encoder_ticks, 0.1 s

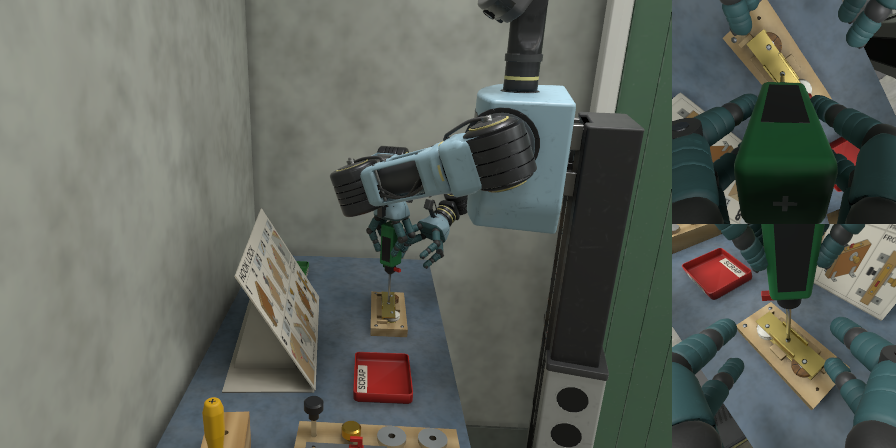R joints -59 40 19 123 109 -48 -4, 272 -232 157, 41 76 -50, 88 -47 0, 70, tips 18 -43 131, 19 43 131, -19 42 131, -19 -43 131. L joints 68 -13 -92 80 -111 89 -109, 316 -161 198, -2 -1 -100, -92 39 1, 35, tips 18 26 130, 19 -26 130, -19 -24 130, -19 23 130. Torso joints 842. Base. Camera 47 1083 706, 30 -89 -33, -95 -32 1
1373,2506,2267,3443,3292,1502,1998,70,18,-43,131,19,43,131,-19,42,131,-19,-43,131,2823,1902,1001,2962,788,3057,806,35,18,26,130,19,-26,130,-19,-24,130,-19,23,130,842,0,0,2048

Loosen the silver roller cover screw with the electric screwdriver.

1372,2506,2267,3443,3291,1502,1997,70,18,-43,131,19,42,131,-19,43,131,-19,-43,131,2836,1902,1014,2973,799,3072,811,20,18,3,123,24,12,111,-14,11,113,-14,-12,111,842,0,0,2048
